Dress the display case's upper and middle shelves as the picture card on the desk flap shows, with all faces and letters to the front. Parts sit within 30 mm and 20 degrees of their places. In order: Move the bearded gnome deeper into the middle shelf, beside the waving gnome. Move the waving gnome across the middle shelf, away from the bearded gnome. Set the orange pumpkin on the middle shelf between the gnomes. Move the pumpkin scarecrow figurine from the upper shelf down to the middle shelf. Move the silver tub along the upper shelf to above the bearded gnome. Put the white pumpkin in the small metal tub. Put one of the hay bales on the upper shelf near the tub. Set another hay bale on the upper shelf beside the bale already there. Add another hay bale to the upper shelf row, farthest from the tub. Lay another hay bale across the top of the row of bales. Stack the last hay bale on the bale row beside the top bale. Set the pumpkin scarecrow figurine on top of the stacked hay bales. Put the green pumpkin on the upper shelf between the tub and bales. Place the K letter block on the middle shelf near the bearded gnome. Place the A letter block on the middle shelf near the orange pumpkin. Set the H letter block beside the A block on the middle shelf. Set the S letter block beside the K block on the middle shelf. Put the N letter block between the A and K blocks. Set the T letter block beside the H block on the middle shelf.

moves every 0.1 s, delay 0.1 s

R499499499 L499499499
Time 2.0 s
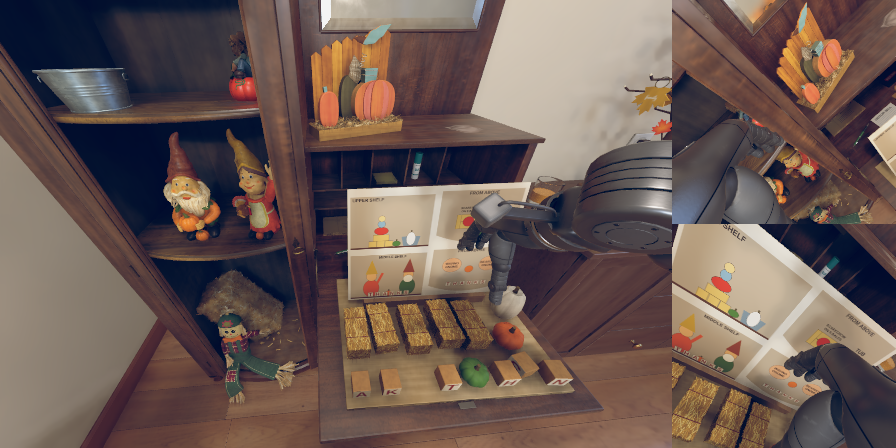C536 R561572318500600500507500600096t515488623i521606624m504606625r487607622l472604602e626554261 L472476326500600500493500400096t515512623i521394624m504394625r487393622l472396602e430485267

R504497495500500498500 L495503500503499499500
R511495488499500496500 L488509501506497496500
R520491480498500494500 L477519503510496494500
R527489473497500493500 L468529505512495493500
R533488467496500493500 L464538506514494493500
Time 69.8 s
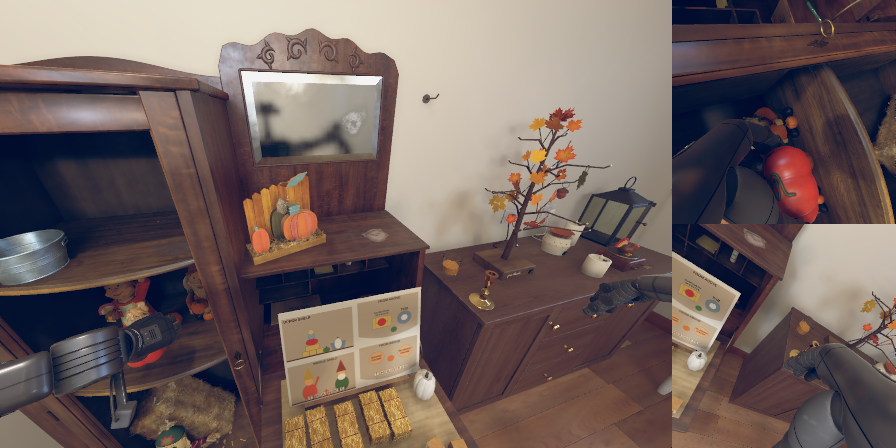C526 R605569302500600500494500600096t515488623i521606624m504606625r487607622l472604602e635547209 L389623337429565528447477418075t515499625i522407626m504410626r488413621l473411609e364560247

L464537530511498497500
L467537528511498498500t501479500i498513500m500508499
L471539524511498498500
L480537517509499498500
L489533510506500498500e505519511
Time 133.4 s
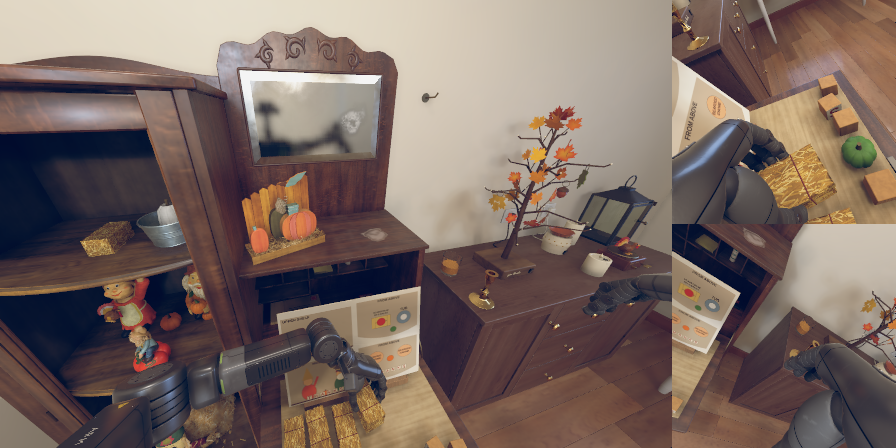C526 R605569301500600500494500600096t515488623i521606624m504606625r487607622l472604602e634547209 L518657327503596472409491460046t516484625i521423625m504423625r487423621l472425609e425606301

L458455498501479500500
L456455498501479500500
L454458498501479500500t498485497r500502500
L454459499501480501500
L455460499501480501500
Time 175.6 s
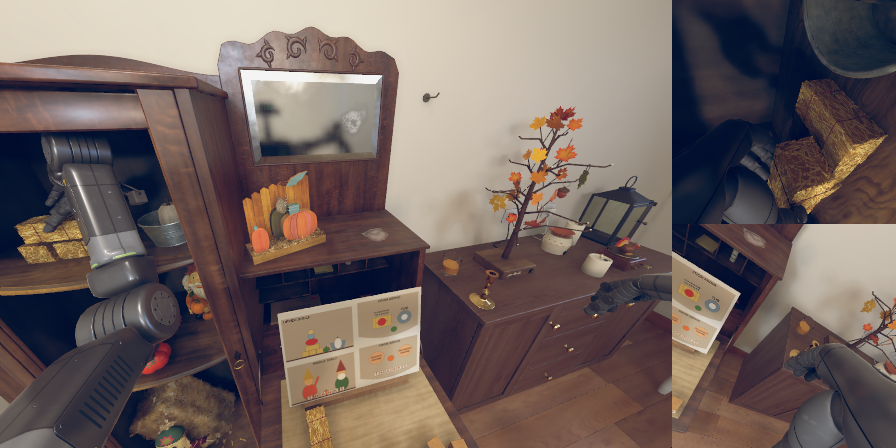C526 R605569301500600500494500600096t515488623i521606624m504606625r487607622l472604602e635547209 L352553361434569469535491407046t515483624i521423625m504422626r488427622l473426609e420573314

hold
L500503500
hold
hold
Lt501493499i500504499m500503499
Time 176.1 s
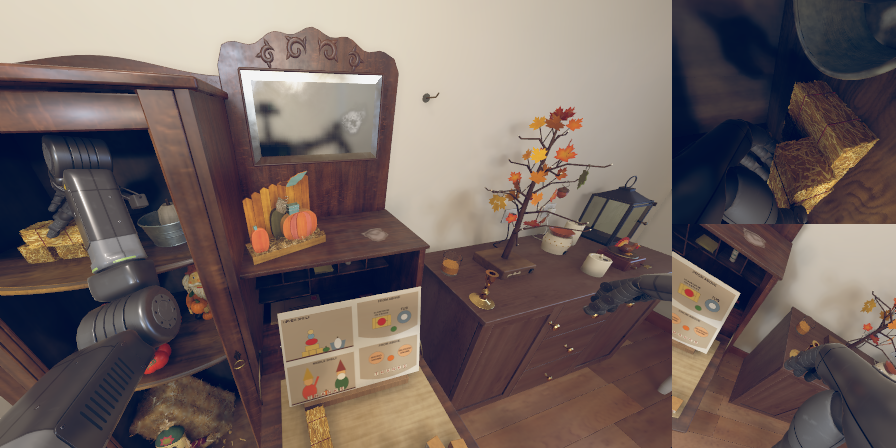C526 R605569301500600500494500600096t515488623i521606624m504606625r487607622l472604602e635547209 L351555361435570470535491407047t515484624i520422625m504422626r488427622l473426609e420575314

Lt500501500i501500500m500501500r501500500
Li500499500m500499500r500499500l500499500
Lt500501500i500498500m500498500r500498500l500498500
L500500500500500499500t500501500i500498500m500497500r500496500l500497500
Lt500502500i500497500m500497500r500496500l500496500
Lt500506500i500495500m500496500r500491500l500490500
Lt500504500i500497500r500491500
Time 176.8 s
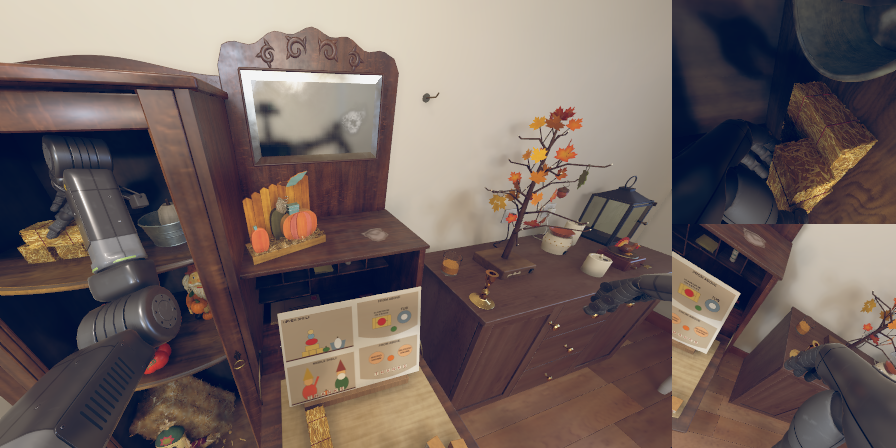C526 R605569301500600500494500600096t515488623i521606624m504606625r487607622l472604602e635547209 L352556361436570470535491407053t515487625i521419625m504419626r488423621l473422610e420575314

L499499499r500494500
hold
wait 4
L498494500
L495485501
L493478501500500502500
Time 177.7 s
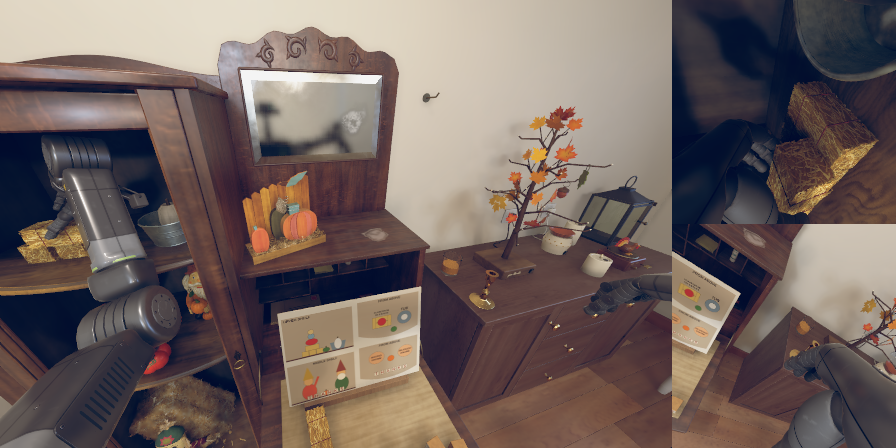C526 R605569301500600500494500600096t515488623i521606624m504606625r487607622l472604602e635547209 L351555361436570469535491407059t515490625i521417625m504416626r488416622l473414609e420574314

L493478500499499506500
L497484498498498512500
L503490494497497517500
L511496488496498519500
L518499480496500520500
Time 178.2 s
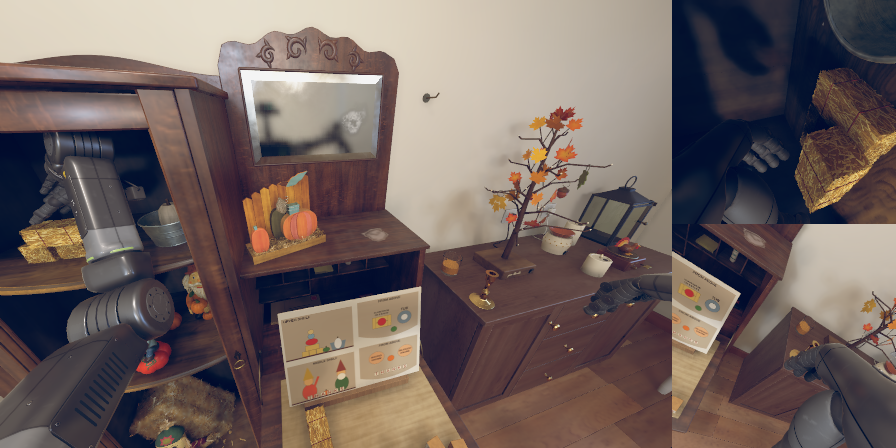C526 R605569301500600500494500600096t515488623i521606624m504606625r487607622l472604602e635547209 L349546361427560466538494408059t515490625i521417625m504416626r488416622l473414609e419572314

L523500473497503518500
L526502468498505514500
L528503467498506510500
L528505469499506507500
L530508469499507505500
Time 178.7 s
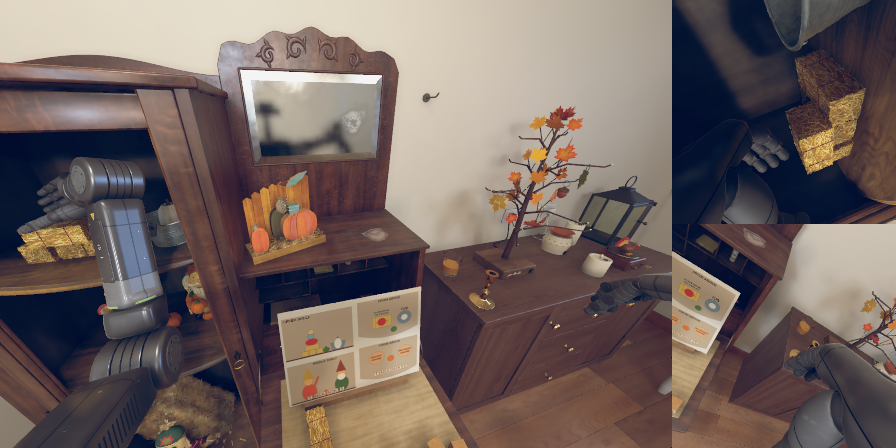C526 R605569301500600500494500600096t515488623i521606624m504606625r487607622l472604602e635547209 L360546349412536469533500406059t515490625i521417625m504416626r488416622l473414609e421593308

L534511468499508504500
L539516466499509504500
L544522466499509503500
L545529469499509502500
L545534475498508501500
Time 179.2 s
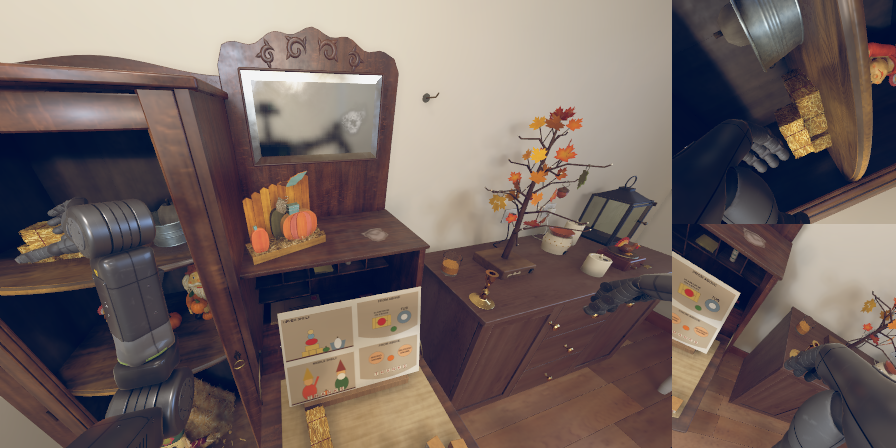C526 R605569301500600500494500600096t515488623i521606624m504606625r487607622l472604602e635547209 L378552333406528482519502402059t515490625i521417625m504416626r488416622l473414609e426609300

L543538481498507501500
L542540487498506500500
L539540491498505500500
L536540494498504499500
L536542496497504499500
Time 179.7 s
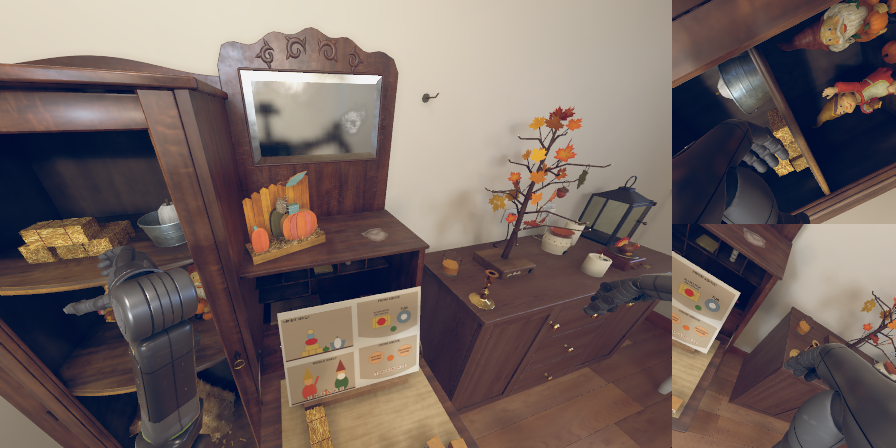C526 R605569301500600500494500600096t515488623i521606624m504606625r487607622l472604602e635547209 L399569325404526494507500400059t515490625i521417625m504416626r488416622l473414609e437626284

L538545498497505498500
L539546500497506498500
L540547501497507497500
L540546501497507497500
L540545501497508496500e509510461
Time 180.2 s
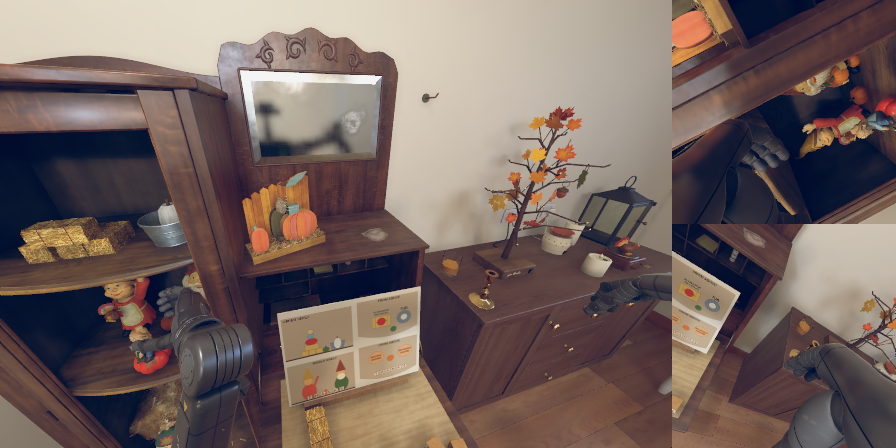C526 R605569301500600500494500600096t515488623i521606624m504606625r487607622l472604602e635547210 L418591324404528501497495400059t515490625i521417625m504416626r488416622l473414609e445637262

L542545501497510494500e504507465
L542544500496511493500e493504474
L542543499495513492500e492503477
L542542498495514491500e494502478
L544541497495515490500e490501483
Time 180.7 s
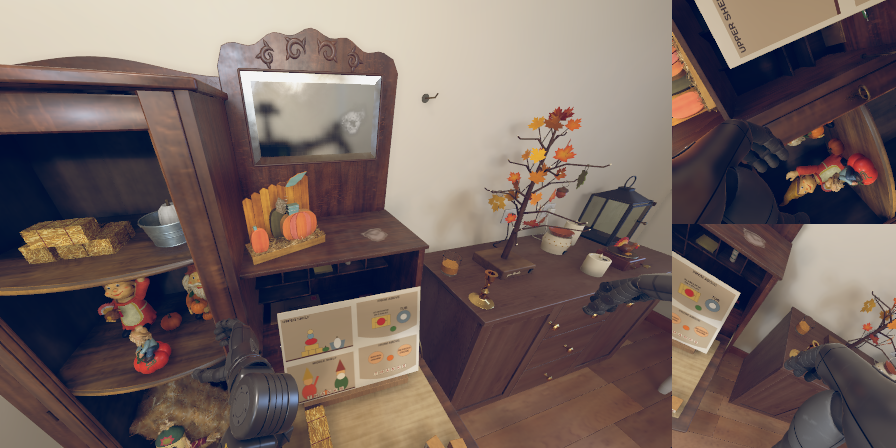C526 R605569302500600500494500600096t515488623i521606624m504606625r487607622l472604602e635547210 L439613324408536516480491403059t515490625i521417625m504416626r488416622l473414609e445641247

L544540495494516490500e486500486
L542540494493517490500e479499492
L541540492493518489500e475499496
L540540491493518489500e470497504
L539540488492518490500e476497500
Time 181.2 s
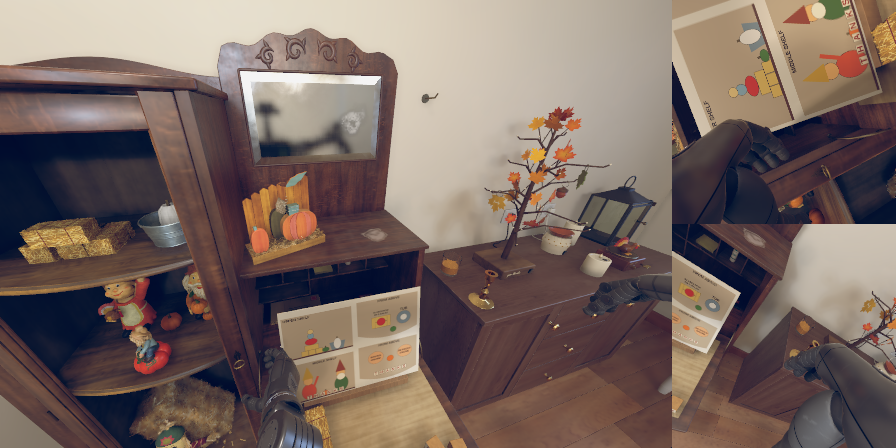C526 R605569302500600500494500600096t515488623i521606624m504606625r487607622l472604602e634547210 L461634322422553535452487413059t515490625i521417625m504416626r488416622l473414609e437641240

L538541487491519491500
L537541485492519492500
L537542484492519493500
L536541483493519494500
L532539484496520494500
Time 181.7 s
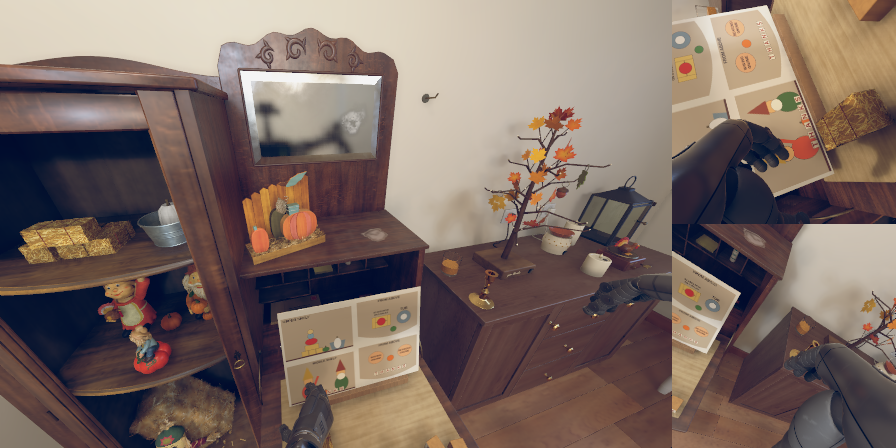C526 R605569302500600500494500600096t515488623i521606624m504606625r487607622l472604602e635547210 L481654315444568548426485434059t515490625i521417625m504416626r488416622l473414609e429640237

L527535485499520495500
L519526489502517496500
L510515494504512497500
L503506498504507498500
hold
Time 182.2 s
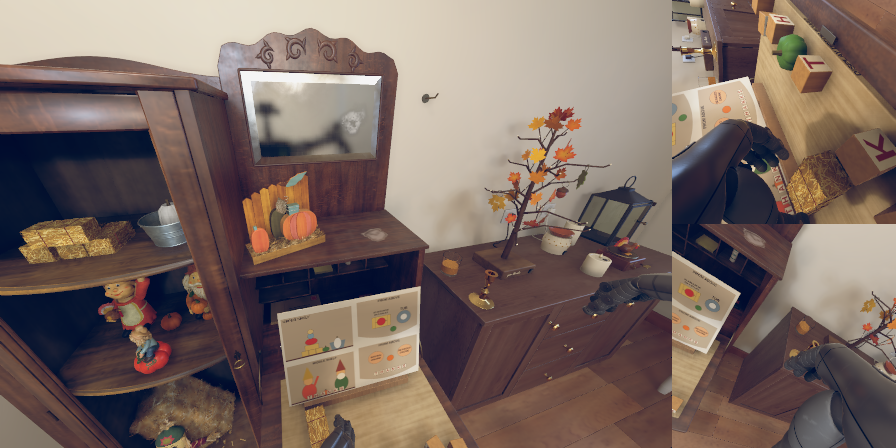C526 R605569302500600500494500600096t515488623i521606624m504606625r487607622l472604602e635547210 L494670309464571560410489458059t515490625i521417625m504416626r488416622l473414609e422638235

hold
hold
L496507508
L492515515
L489519519
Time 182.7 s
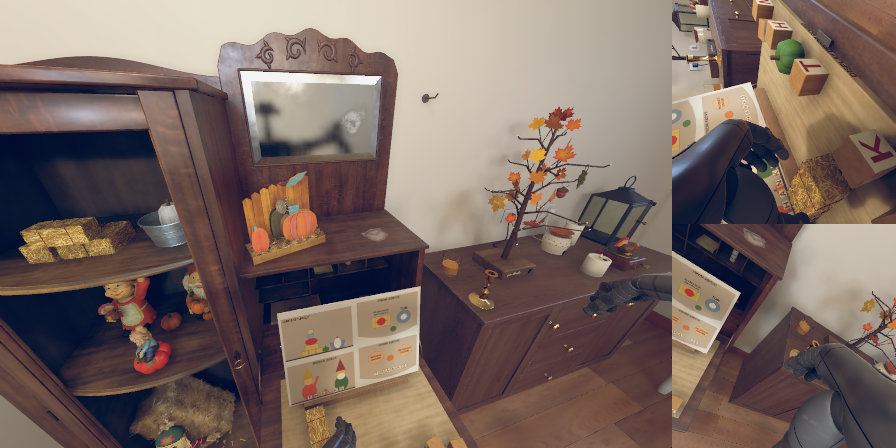C526 R605569302500600500494500600096t515488623i521606624m504606625r487607622l472604602e635547210 L494672310466570563409491460059t515490625i521417625m504416626r488416622l473414609e419637236

L489518518
L491516515
L494513512
L496507507
hold
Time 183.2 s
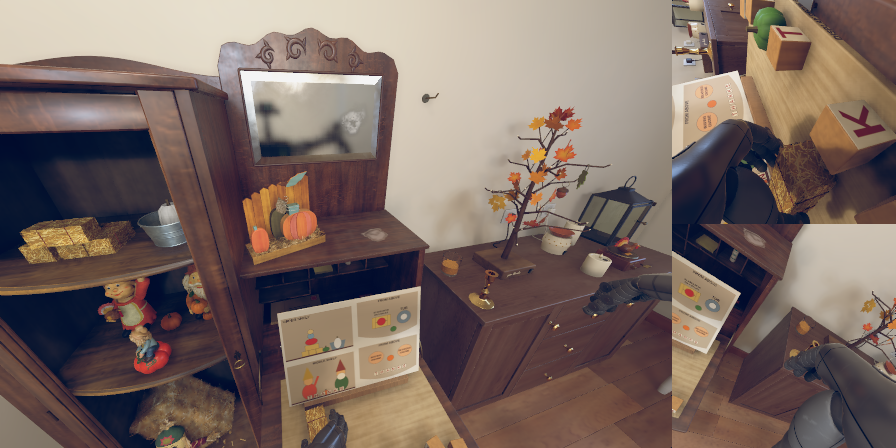C526 R605569302500600500494500600096t515488623i521606624m504606625r487607622l472604602e635547210 L490679317466570562409491460059t515490625i521417625m504416626r488416622l473414609e418637238

hold
hold
L499500501t500494500i500506500m500506500r500506500l500505500
Lt500488500i500511500m500511500r500511500l500510500
Lt500495500i500502500m500501500r500506500l500505500
Lt500500499i501500500m500501500r500501500l500499500
